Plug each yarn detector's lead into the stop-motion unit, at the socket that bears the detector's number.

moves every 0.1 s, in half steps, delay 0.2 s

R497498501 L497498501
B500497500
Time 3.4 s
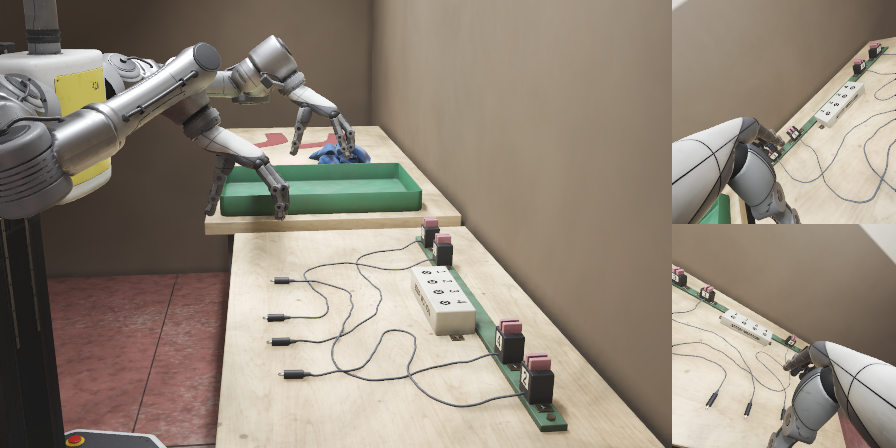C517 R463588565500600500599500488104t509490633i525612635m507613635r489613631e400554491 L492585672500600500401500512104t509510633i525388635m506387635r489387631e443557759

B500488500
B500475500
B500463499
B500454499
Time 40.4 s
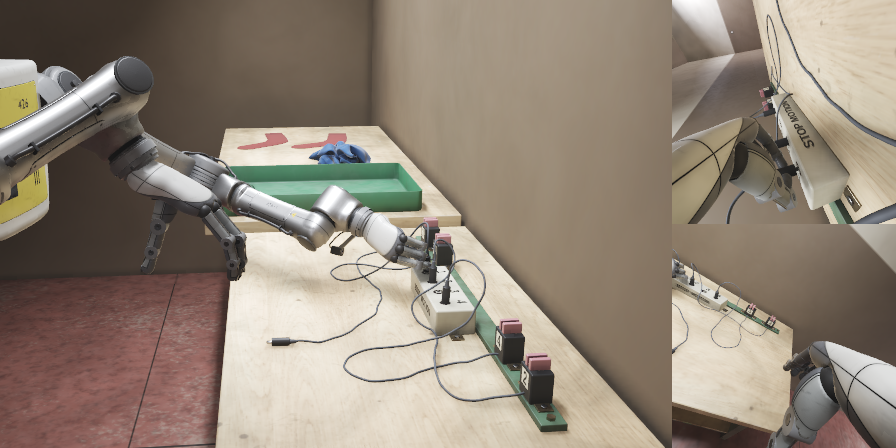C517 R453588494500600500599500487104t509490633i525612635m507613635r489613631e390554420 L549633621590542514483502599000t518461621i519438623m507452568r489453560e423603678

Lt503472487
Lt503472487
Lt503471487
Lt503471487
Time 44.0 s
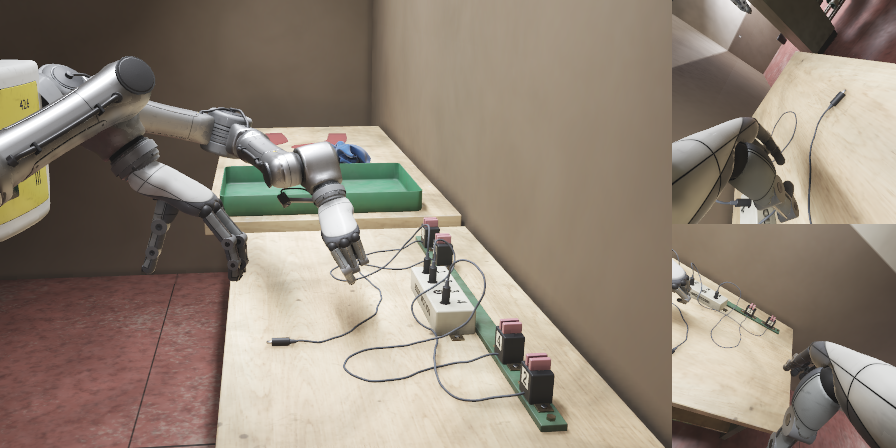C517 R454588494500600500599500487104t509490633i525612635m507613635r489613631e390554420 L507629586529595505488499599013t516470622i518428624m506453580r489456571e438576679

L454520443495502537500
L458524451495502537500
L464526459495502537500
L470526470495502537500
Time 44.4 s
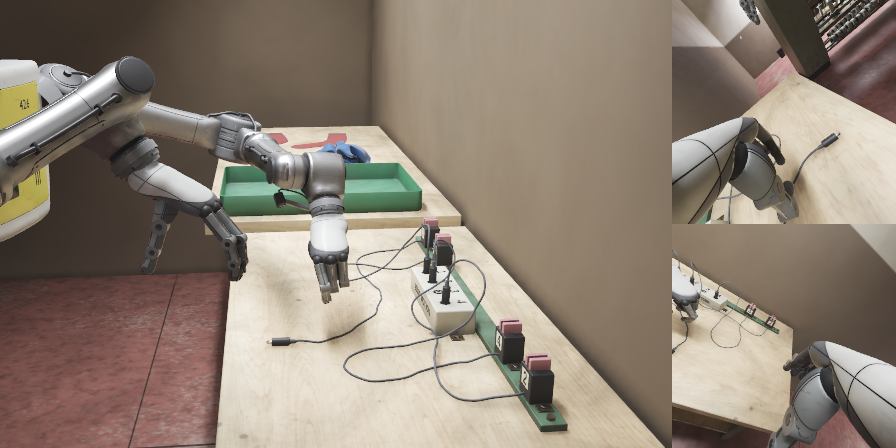C517 R454588494500600500599500487104t509490633i525612635m507613635r489613631e390554420 L495633572501600501489499599013t516470622i518428624m506453580r489456571e444577669

L476526479495502537500
L481526487496502535500
L486522493496502528500
L490516499497502520500
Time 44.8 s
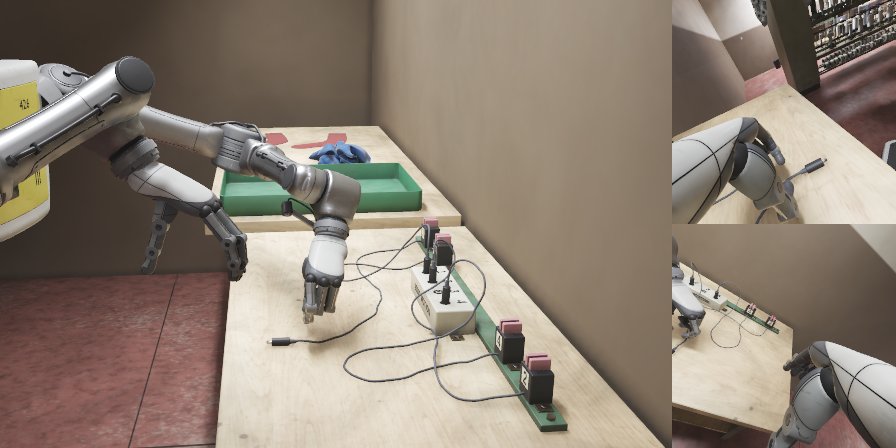C517 R454588494500600500599500487104t509490633i525612635m507613635r489613631e390554420 L487639565473596498491499600013t516470622i518428624m506453580r489456571e447582659

L494508500498500512500
L497502501
hold
hold
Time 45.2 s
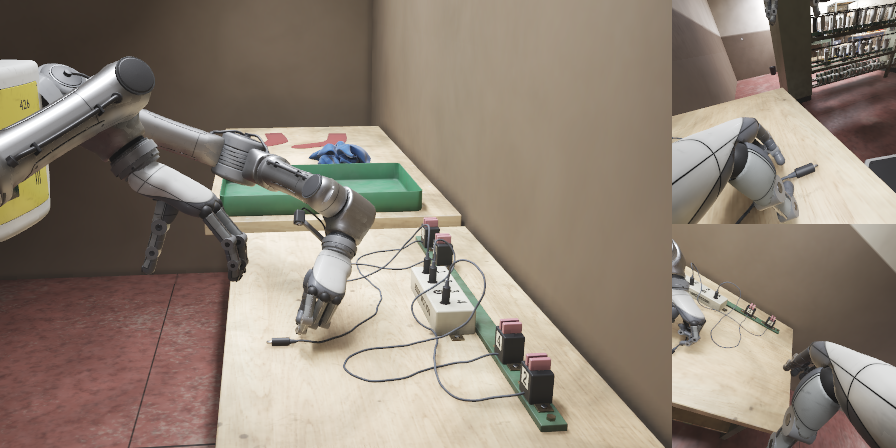C517 R454588494500600500599500487104t509490633i525612635m507613635r489613631e390554420 L485643564457590497493500600013t516470622i518428624m506453580r489456571e448585654

hold
hold
hold
L499498504
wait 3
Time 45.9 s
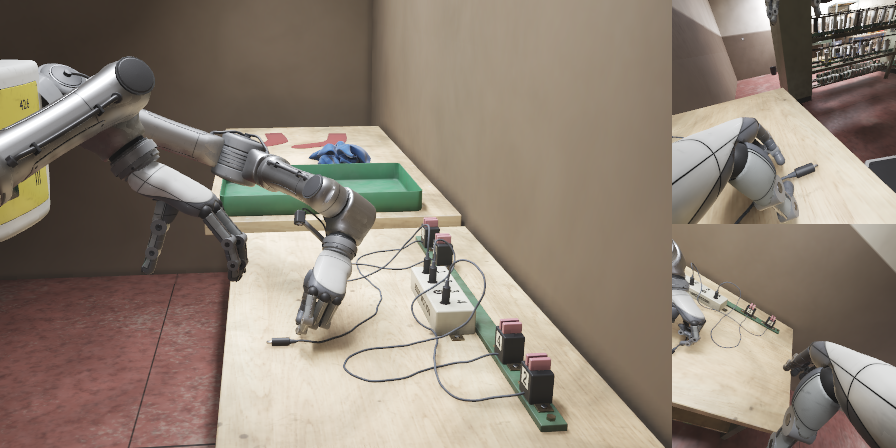C517 R454588494500600500599500487104t509490633i525612635m507613635r489613631e390554420 L485643564457590497492500600013t516470622i518428624m506453580r489456571e448585654

L482504496
L467510490501502498500
L467514492
L472516494
L480518495
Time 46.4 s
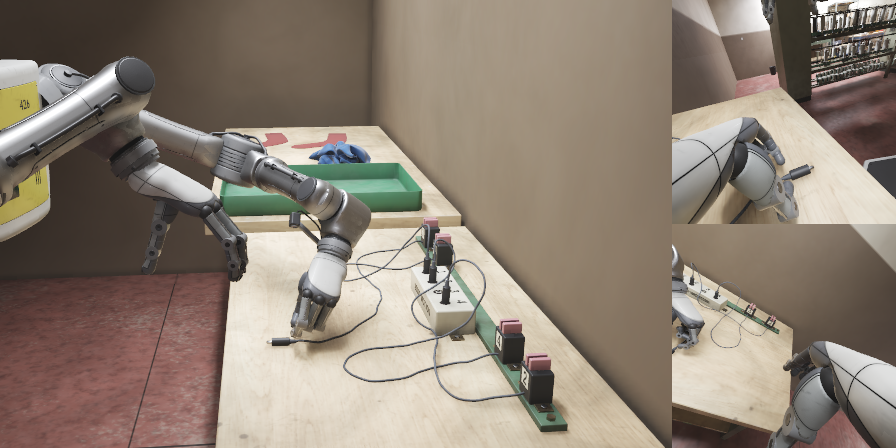C517 R454588494500600500599500487104t509490633i525612635m507613635r489613631e390554420 L482644563458591497493500600013t516470622i518428624m506453580r489456571e447586655

L488520498t500498500i500502500
L494518500t501495500i501505500
L496512501t501492500i501508500
L497506503t501495500i501505500
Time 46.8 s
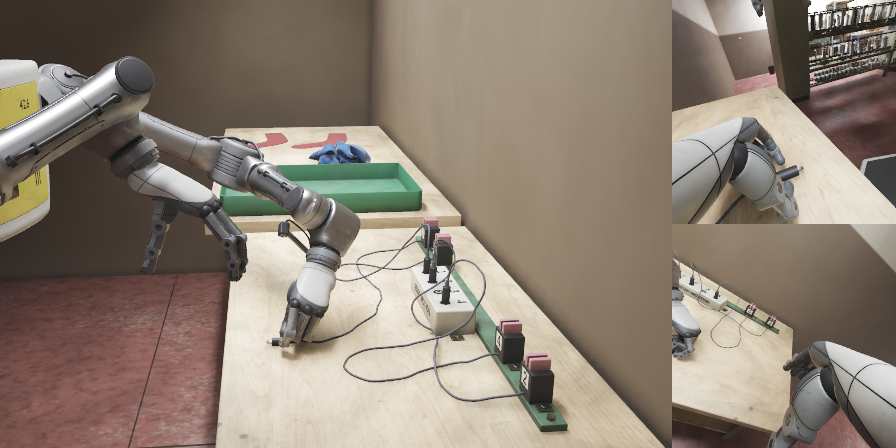C517 R454588494500600500599500487104t509490633i525612635m507613635r489613631e390554420 L478649562458591497493500600013t516470622i518428624m506453580r489456571e446589656

Lt501496500i500504500
Lt501496501
Lt500490497i501510496m500500499r500500499
Lt502480492i504520489m500500497r500500497
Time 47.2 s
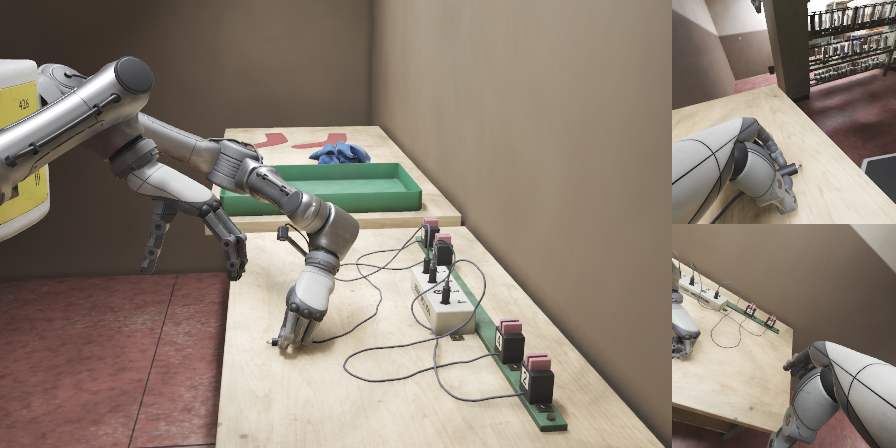C517 R454588494500600500599500487104t509490633i525612635m507613635r489613631e390554420 L477650561458591497493500600004t517464622i519434623m506453580r489456571e445590655

L497504501t503473486i506527482m500500496
L497502501t503474487i506525484r500500497
L497490501501500498500t503473487i506525484m500500497r500500497
L499476504501500492500t503473488m500500497r500500497
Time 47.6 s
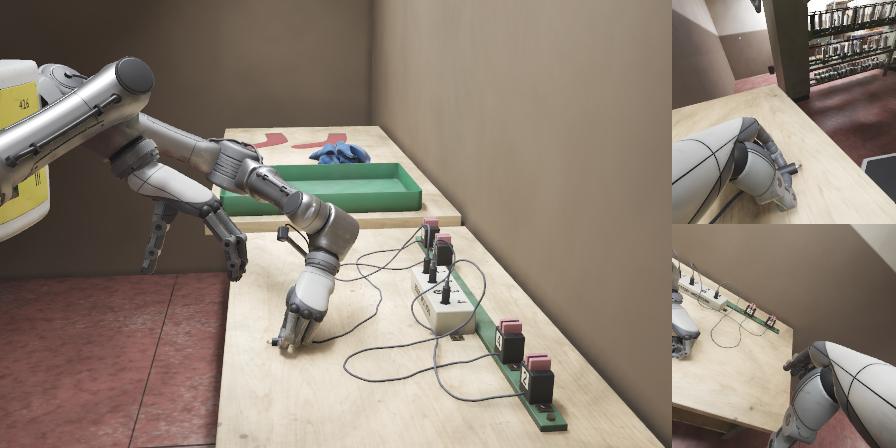C517 R454588494500600500599500487104t509490633i525612635m507613635r489613631e390554420 L477650561458591497493500600000t518461621i519437622m507453577r489456569e445590655

L501460504502500482500t502475489i505523486m500500497r500500497
L502448507503498473500t502480492i504519490m500500497r500499497
L510438512503498467500t501486495i503514494m500500497r500499497
L523432519502498465500t500488496i502512495m500500497r500499497
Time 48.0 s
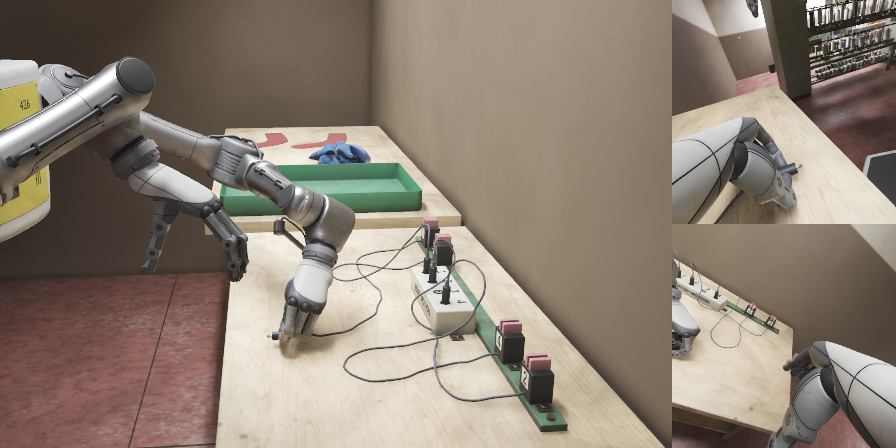C517 R454588494500600500599500487104t509490633i525612635m507613635r489613631e390554420 L478646562465594498493499600000t518461621i519437622m507453573r489456565e445587658

L537434526502498465500t501485495i503515493m500500497r500499497e502458530
L549442535504498465500t501486495i502514493m500499498e501460528
L559454538504498465500t500489496i501511495m500499498r500499499e498470523
L564464540504498465500t500489496m500498499r499499499e498476518
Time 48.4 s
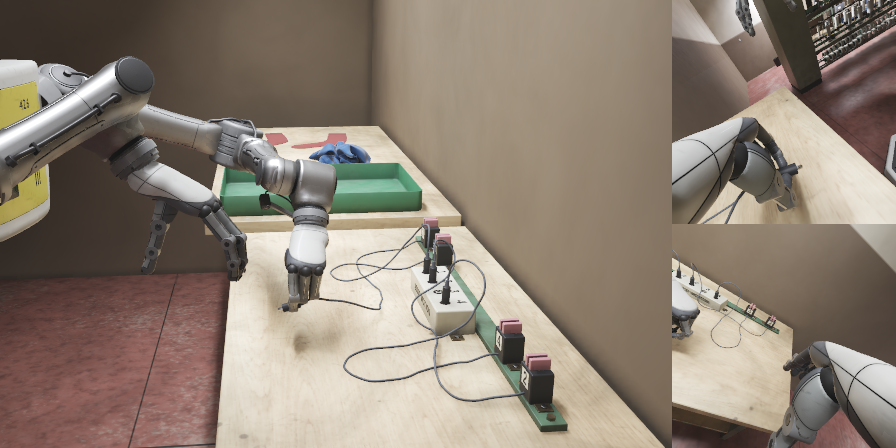C517 R454588494500600500599500487104t509490633i525612635m507613635r489613631e390554420 L484632566490600500491499600000t518461622i519437623m507453569r489455561e445578667

L566474541504498465500t501489496
L569480539504498465500t501486494i503513493r500499500
L569488539504498465500t501484493i503515492
L571492538505498463500t501483492i503517491
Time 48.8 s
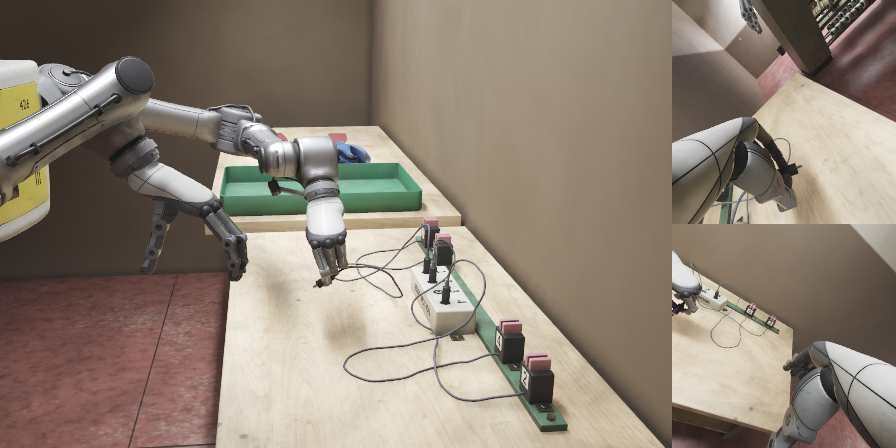C517 R454588494500600500599500487104t509490633i525612635m507613635r489613631e390554420 L499624574516599503489498599001t518462622i519437623m507451568r489454560e444573672

L574498537503498463500t502480491i503519489
L575502535503498463500t502477490i505521488
L575504535505496463500t502477489i505522486
L573508533505496463500t502476489i505523486
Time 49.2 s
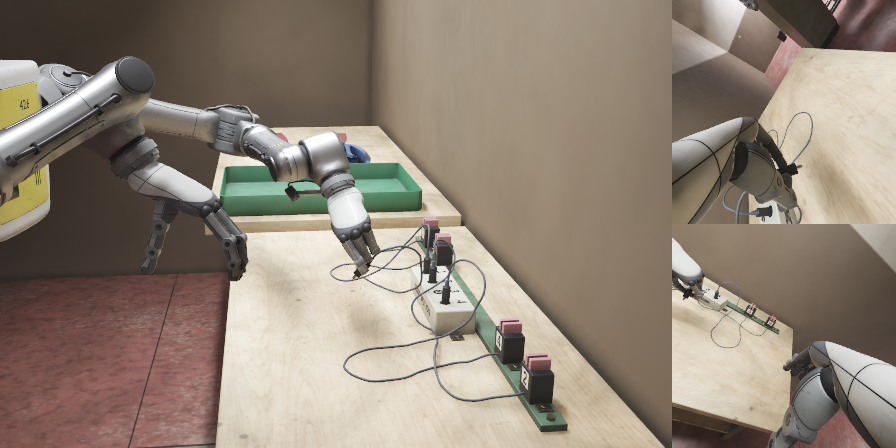C517 R454588494500600500599500487104t509490633i525612635m507613635r489613631e390554420 L517622582541591506487499599001t518461621i519437623m507451568r489453560e442574674

L571510528503498463500t502476489
L565512525503498463500t502476489
L556512520503498463500t502476489
L550512516505498463500t502476489
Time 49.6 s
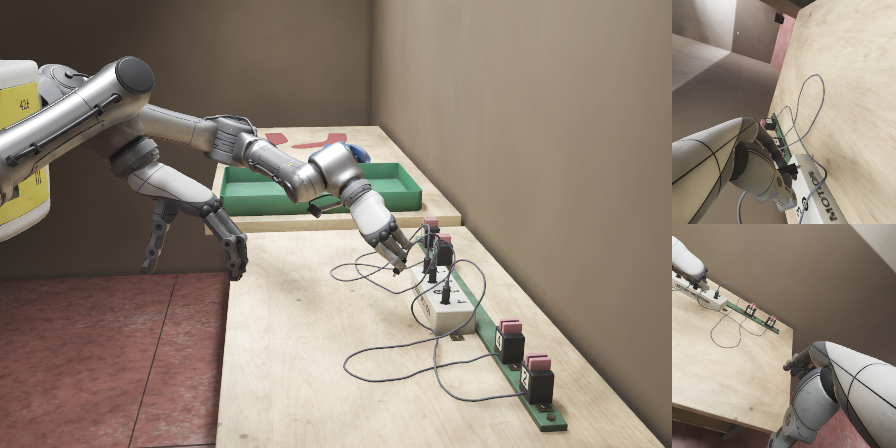C517 R454588494500600500599500487104t509490633i525612635m507613635r489613631e390554420 L535623590564576510485500599001t518461621i519437623m507451568r489453560e440580673

L541512510505498463500t502476489
L533512510503498463500t502476489
L525512507503498469500t502476489
L517510506502498477500t502476489
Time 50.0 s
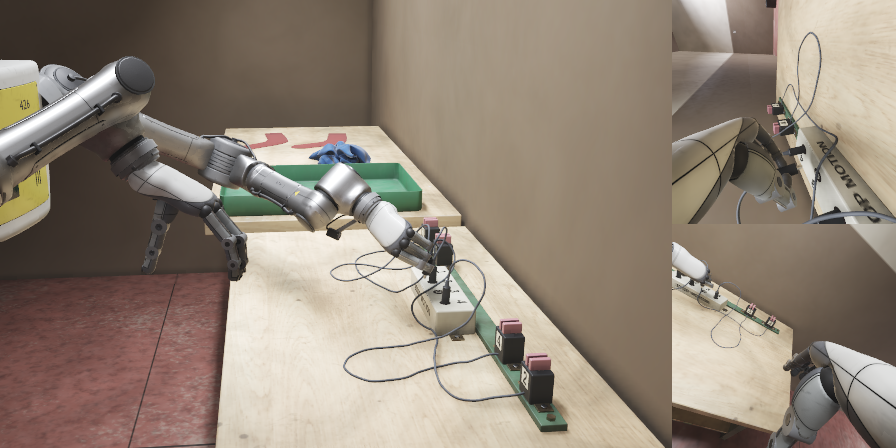C517 R454588494500600500599500487104t509490633i525612635m507613635r489613631e390554420 L547624593581557513484501599001t518461621i519437623m507451568r489453560e437592669

Lt502476489
Lt502476489
L498498499501498498500t501480492i504519490
Lt500486495i502514494m500500499r500500499
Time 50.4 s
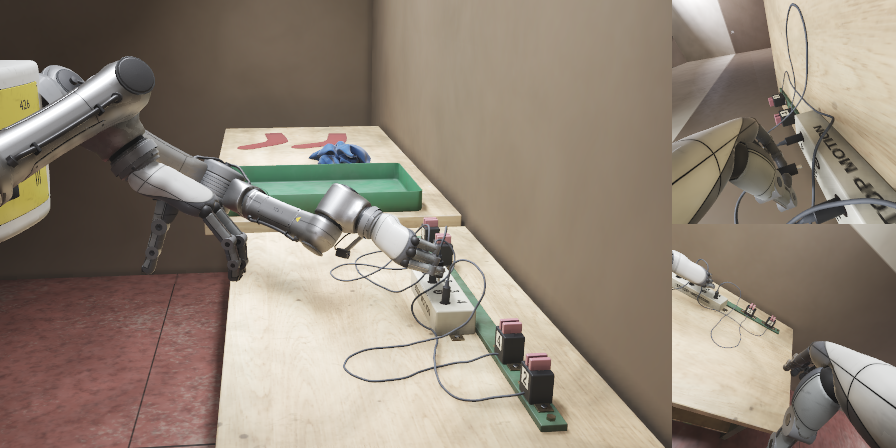C517 R454588494500600500599500487104t509490633i525612635m507613635r489613631e390554420 L552626594589542514483502599001t518461621i519437623m507451568r489453560e433603664

Lt500489497i502510496
L497498501t500489496
Lt500490496
Lt500490496i502510495m500500501r500500501
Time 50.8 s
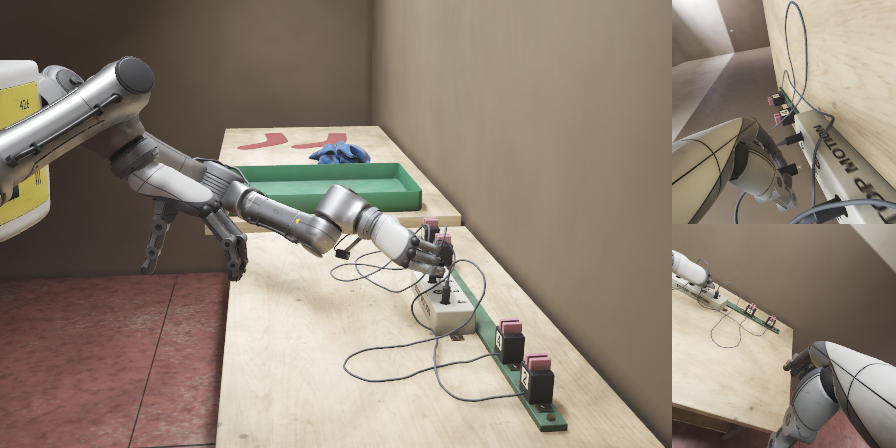C517 R454588494500600500599500487104t509490633i525612635m507613635r489613631e390554420 L552626594590542515483502598001t518461622i519437623m507451567r489453559e433604663

Lt500491497
Lt499491497i501509496
Lt500491497
L498498499t500491497
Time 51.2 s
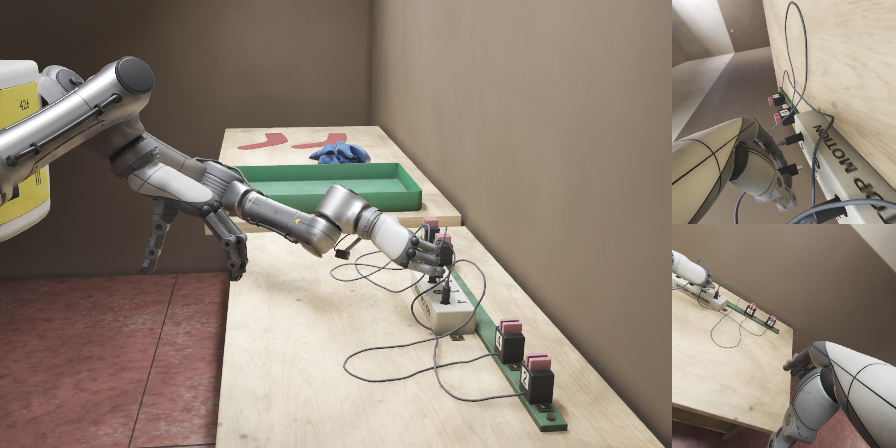C517 R454588494500600500599500487104t509490633i525612635m507613635r489613631e390554420 L552626594590542515483502598001t518462622i519437623m507451567r489453560e433604663

Lt500491497
Lt500491497
Lt500492497
Lt500492497i502508496
L497502501t500492497
L497510503499500502500t499492497
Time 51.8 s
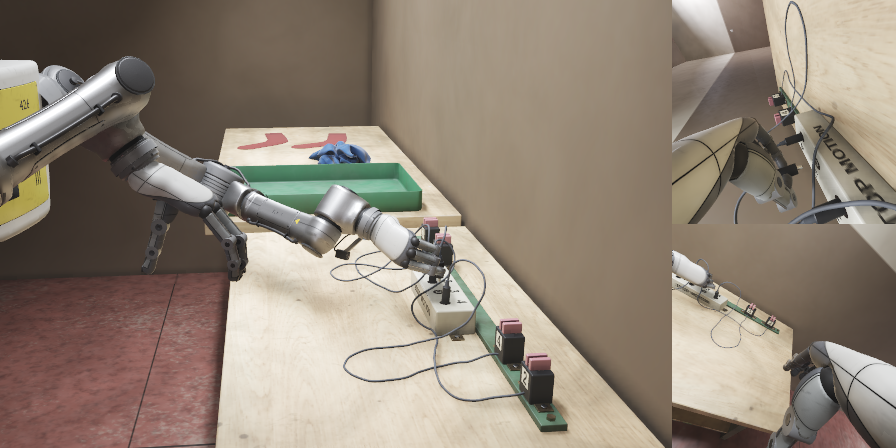C517 R454588494500600500599500487104t509490633i525612635m507613635r489613631e390554420 L552626594590542515483502598002t518462622i519437624m507451568r489453560e433604663

L497516503t500491497
L497518503t500491497i501509496
L497516501t500490497
L497514501t500490497
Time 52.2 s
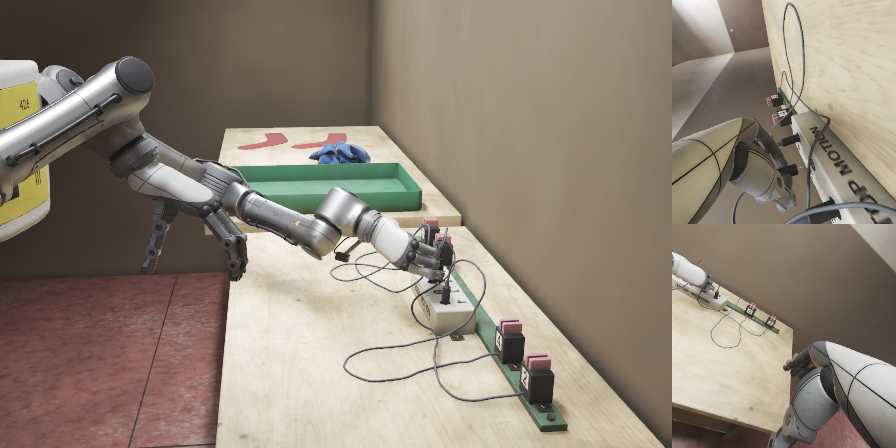C517 R454588494500600500599500487104t509490633i525612635m507613635r489613631e390554420 L552628594589543515483502598002t518462622i520437623m507451568r489453560e433604663

L497512501t500487495i502512494
L497508501t500487495i502513494
L497506501t500486494
L497506501t501483493i503516491
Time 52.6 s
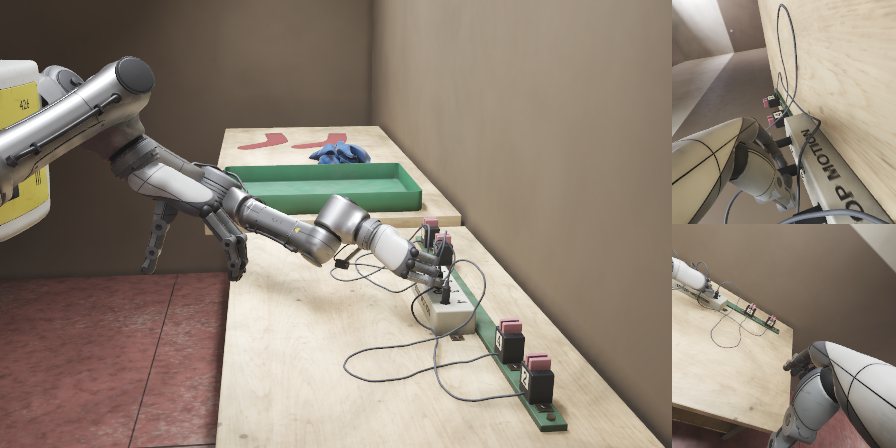C517 R454588494500600500599500487104t509490633i525612635m507613635r489613631e390554420 L552632594589543515483502598002t518462622i519437623m507451568r489453560e432606661

L499508502t501480492i504519490
L499512502t501477490i504522487
L497514501t502475488i505524485
L497514501t502472486i505526483
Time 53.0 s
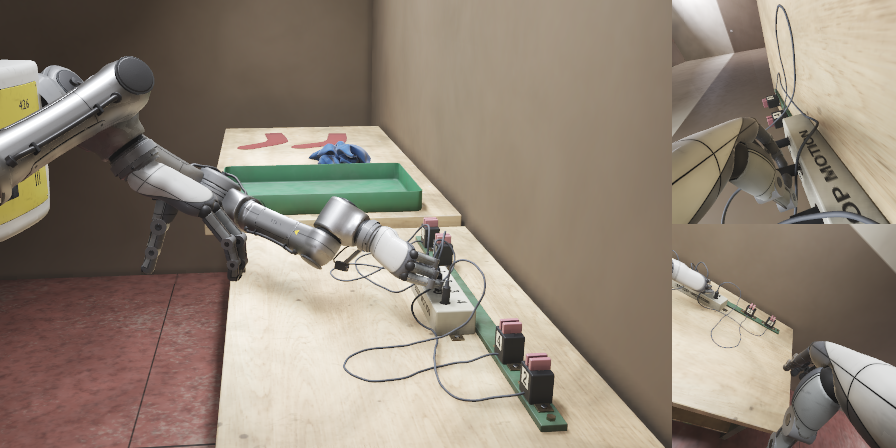C517 R454588494500600500599500487104t509490633i525612635m507613635r489613631e390554420 L551632594589542515483502598001t518461622i519437623m507451568r489453560e431607661

L499518502t502471486i505527482
L499518502t503471486
L499516502t503471486
Lt503471486
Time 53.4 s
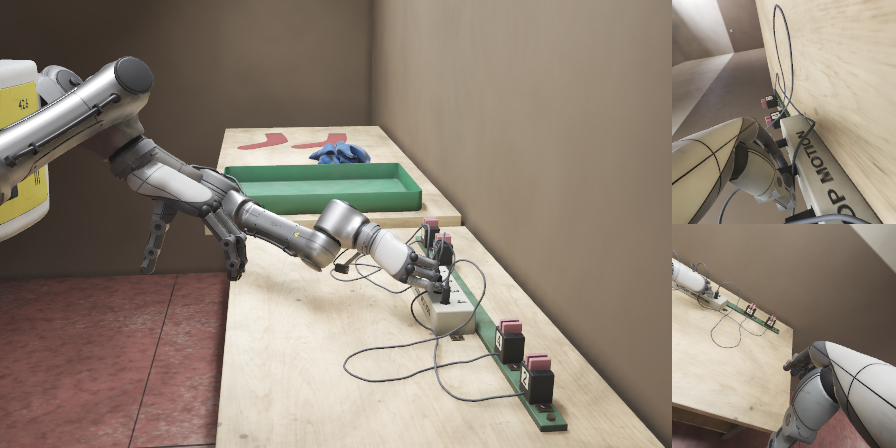C517 R454588494500600500599500487104t509490633i525612635m507613635r489613631e390554420 L552634594589542515483502598001t518461621i520438623m507451568r489453560e431608660

L499516502499500502500t503471486
Lt503471486
Lt503471486
L497512503t503471486
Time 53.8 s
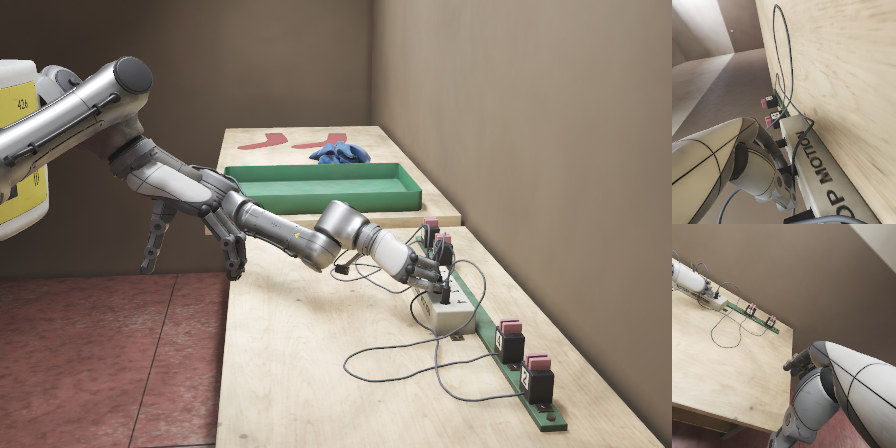C517 R453588494500600500599500487104t509490633i525612635m507613635r489613631e390554420 L552634594589542514483503598001t518462621i519438623m507451568r489453560e431608660

L497504501t503471486
L497498501500500500500t503471486
L497494501t503471486
Lt503471486
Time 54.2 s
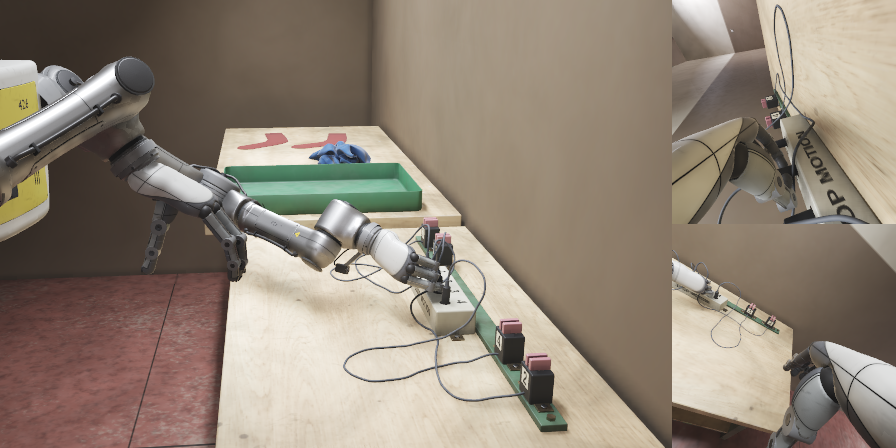C517 R454588494500600500599500487104t509490633i525612635m507613635r489613631e390555420 L552634594589543514483503598001t518461621i520438623m507451568r489453560e431608660

L498494499t503473488i505525484
Lt502478491i503520488m500500499r500500499
Lt501484494i502515492m500499498r500499498
Lt502483494m500500499r500500499
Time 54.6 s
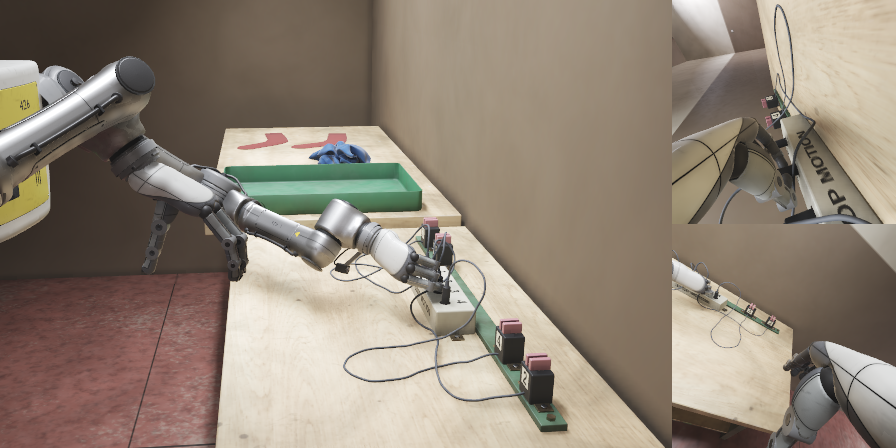C517 R454588494500600500599500487104t509490633i525612635m507613635r489613631e390554420 L552634594589543514483503598001t518461622i519438623m507451568r489453560e431607661

L497496501t501485495i502513493m500500501r500500501
L497498501t500493497i501506496m500501506r500502505
L498500499t500503499i500497499m500502511r500503509
L496500499t499506500i499494500m500501508r500502507
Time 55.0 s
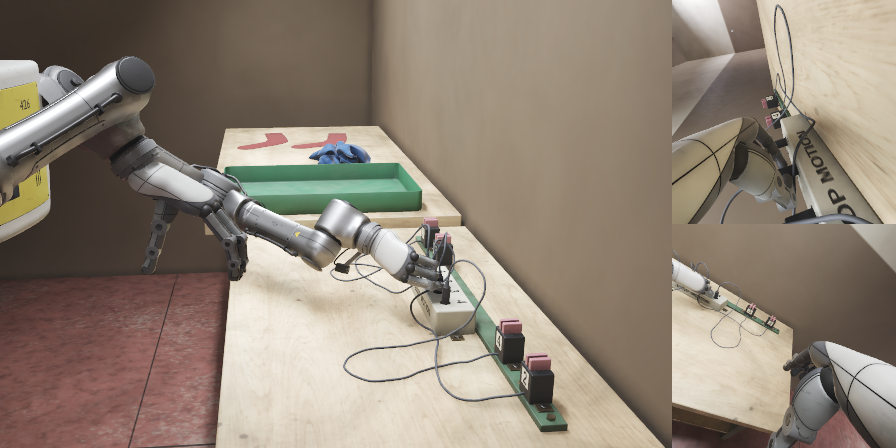C517 R454588494500600500599500487104t509490633i525612635m507613635r489613631e390554420 L552634594589543514483503599001t518462622i519437623m507451567r489453559e431608661

L490498499t499506500i499493501m500500504r500501506
L481494500m500500502r500501505
L471490498i500499500m500500502
L457486495t500500501m500500502
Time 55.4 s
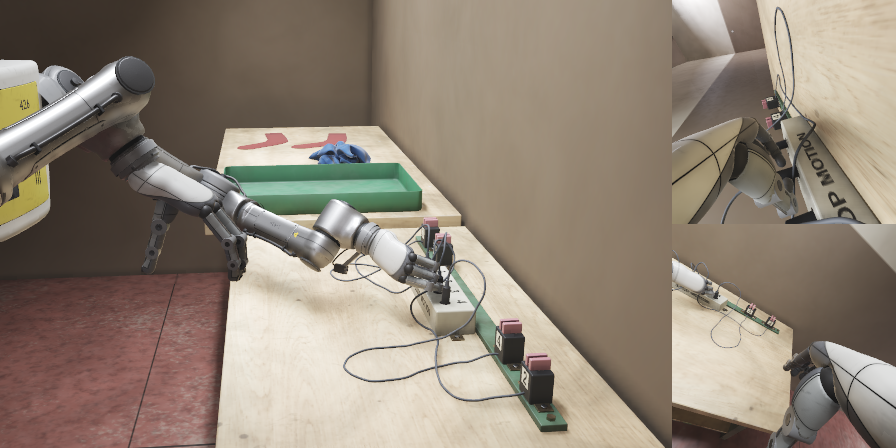C517 R454588494500600500599500487104t509490633i525612635m507613635r489613631e390554420 L551634594589543514483503599008t517467622i518432623m507453576r489456568e431608661

L441478492t499504500i499497500m500500502
L429468491t499507500i499493500m500500502
L423460489t499508500i499492500m500500502
L421454489
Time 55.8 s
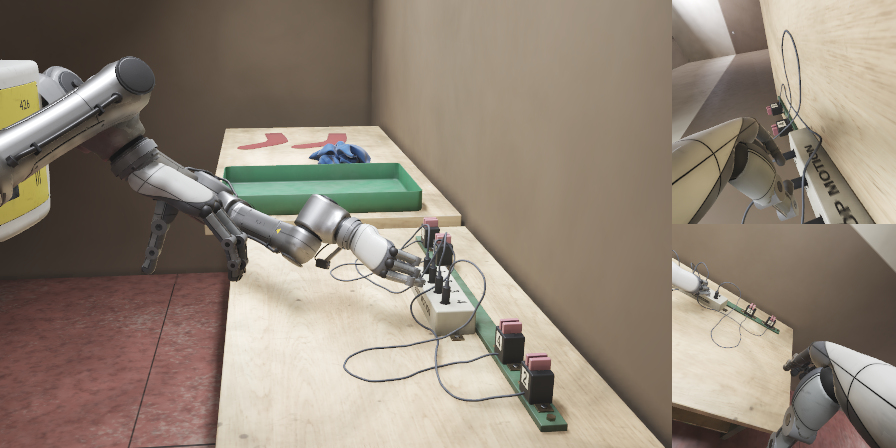C517 R454588494500600500599500487104t509490633i525612635m507613635r489613631e390554420 L540630592589543514483503599013t516470622i518429624m507453579r489457571e426610665

L429452490
L438454490i500499500
L450458493
L460464494
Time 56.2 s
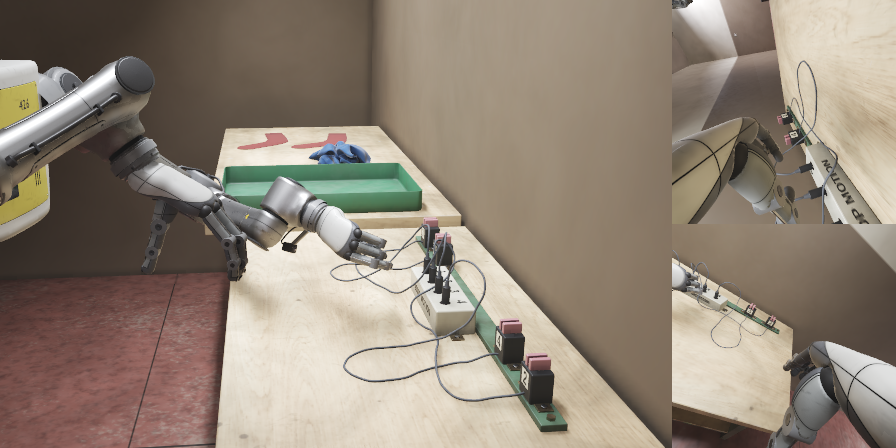C517 R454588494500600500599500487104t509490633i525612635m507613635r489613631e390554420 L524620590589542514483503599023t515477622i517422624m507453580r489457571e420611672

L467470497
L473476497
L484484498
L494492500
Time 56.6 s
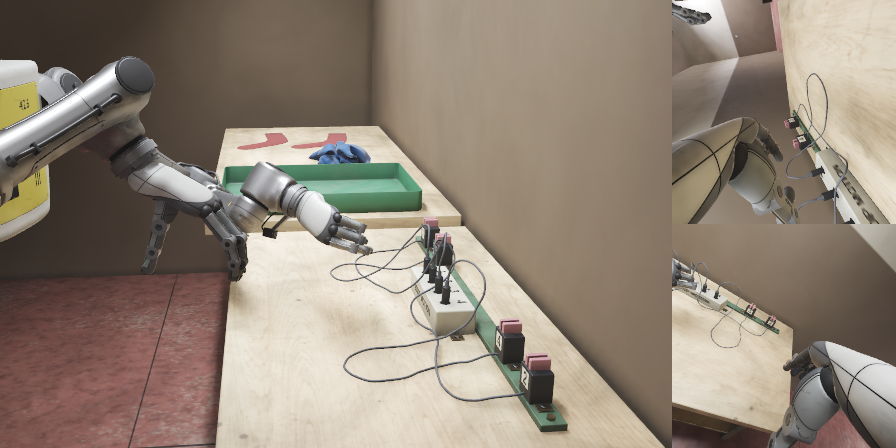C517 R454588494500600500599500487104t509490633i525612635m507613635r489613631e390554420 L516613589589542514483503599023t515477622i517421624m507453580r489457571e419609676

hold
hold
hold
hold
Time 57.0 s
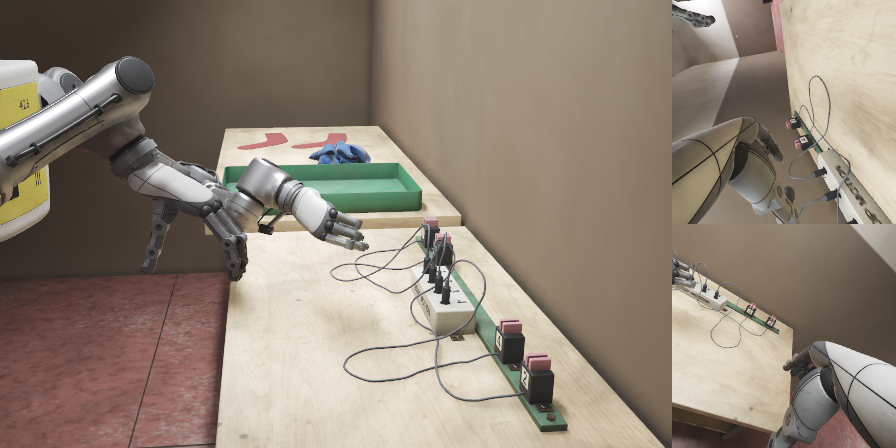C517 R454588494500600500599500487104t509490633i525612635m507613635r489613631e390554420 L514611589589543514483503599023t515477622i517421624m507453580r489457571e419609676

hold
hold
hold
hold
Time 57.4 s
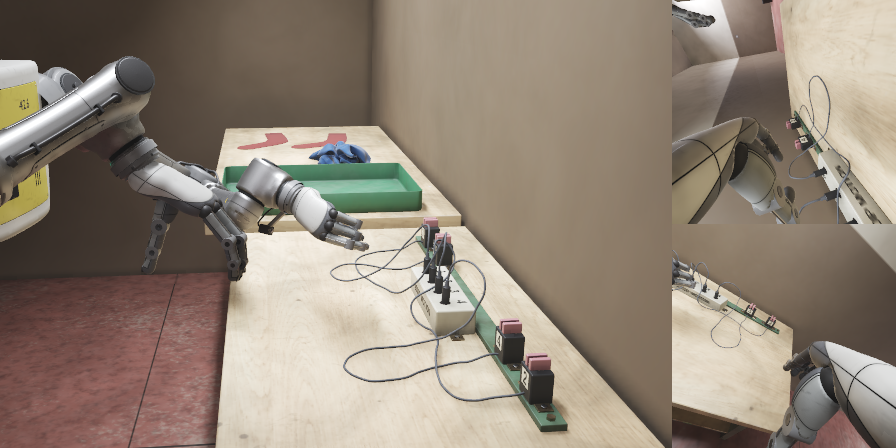C517 R454588494500600500599500487104t509490633i525612635m507613635r489613631e390554420 L514611589589543514483503599023t515477622i517421624m507453580r489457571e419609676

hold
hold
hold
hold
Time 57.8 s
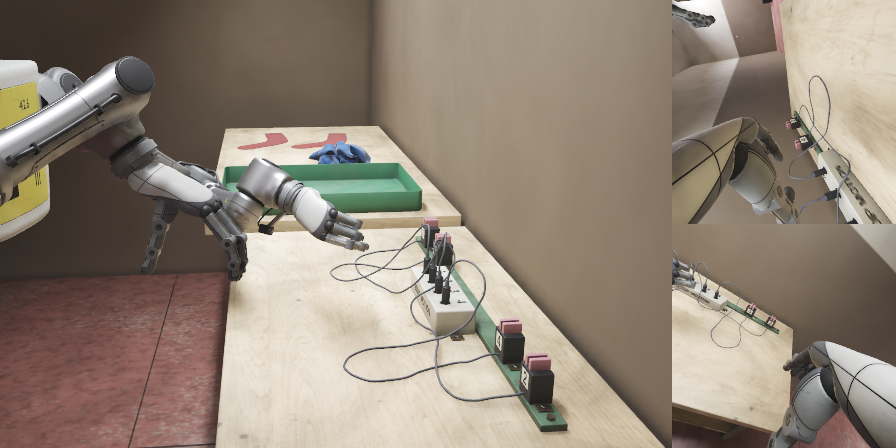C517 R454588494500600500599500487104t509490633i525612635m507613635r489613631e390554420 L514611589589543514483503599023t515477622i517421624m507453580r489457571e419609676

done
